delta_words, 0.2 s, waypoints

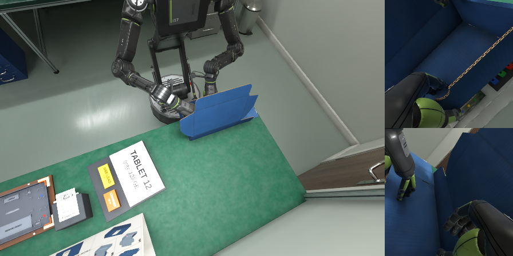R 78 824 407, 19 97 -15, 98 -20 -9, 31, tips 15 24 125, 21 70 125, 4 70 125, -12 71 122, -28 72 109. L 178 919 565, -3 100 9, -22 -9 97, 50, tips 24 -42 125, 21 -105 125, 4 -110 124, -12 -107 122, -28 -104 103. Base. Camera 1740, 10 92 39, 99 -10 0

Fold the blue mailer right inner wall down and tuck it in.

R right 8 up 6 away 5 tipaway 3 cw 7 tipright 2 close 1t500500499i500500500m500500500r500500500l500500500 L right 2 down 17 away 7 tipaway 5 tipleft 1 close 15t500496499i500499500m497508505r500500500l500499500 B500500500
